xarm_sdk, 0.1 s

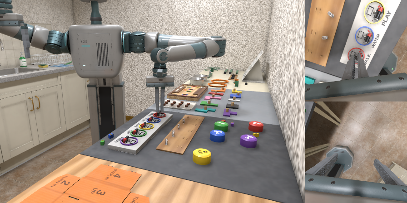R 441 -279 316, 0 0 -100, 0 -100 0, 128. L 370 355 49, 0 0 -100, 12 -99 0, 10. Base. Camera 1416 322 387, -96 0 -27, 0 100 0
right.set_servo_cartesian([441.1, -279.0, 315.6, -179.9, 0.1, 0.0])
right.set_gripper_position(850)
left.set_servo_cartesian([370.4, 355.2, 48.6, -179.8, 0.0, 7.1])
left.set_gripper_position(64)
base.move(0.0, 0.0, 0.0)

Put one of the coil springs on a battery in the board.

right.set_servo_cartesian([441.0, -279.0, 315.6, -179.9, 0.1, 0.0])
left.set_servo_cartesian([370.3, 354.5, 47.7, -179.8, 0.1, 7.1])
left.set_gripper_position(164)
base.move(-0.1, 0.2, 0.0)
